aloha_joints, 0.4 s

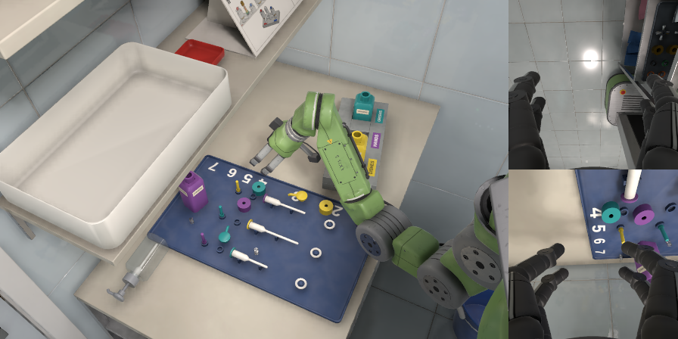R joints 21 15 45 81 137 140 22, 618 -353 969, 54 -1 -84, 1 100 0, 70, tips 18 -43 146, 18 43 147, -18 43 146, -18 -43 146. L joints 23 -17 84 43 56 -143 123, 468 360 809, 0 0 -100, 0 -100 0, 126, tips 18 74 147, 18 -74 147, -18 -74 147, -18 74 147. Torso joints 595. Base. Camera 189 321 1873, 37 -52 -77, -86 -51 -7
[0.397, -0.297, 1.471, 0.753, 0.977, -2.493, 2.151, 1.00, 0.018, 0.074, 0.147, 0.018, -0.074, 0.147, -0.018, -0.074, 0.147, -0.018, 0.074, 0.147, 0.367, 0.260, 0.789, 1.412, 2.392, 2.450, 0.388, 0.55, 0.018, -0.043, 0.146, 0.018, 0.043, 0.147, -0.018, 0.043, 0.146, -0.018, -0.043, 0.146, 0.595, 0.000, 0.000, 0.000]

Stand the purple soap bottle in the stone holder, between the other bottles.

[0.398, -0.297, 1.472, 0.752, 0.979, -2.493, 2.151, 1.00, 0.018, 0.074, 0.147, 0.018, -0.074, 0.147, -0.018, -0.074, 0.147, -0.018, 0.074, 0.147, 0.120, 0.325, 0.663, 1.421, 2.337, 2.282, 0.715, 0.55, 0.018, -0.043, 0.146, 0.018, 0.043, 0.146, -0.018, 0.043, 0.146, -0.018, -0.043, 0.146, 0.595, 0.000, 0.000, 0.000]
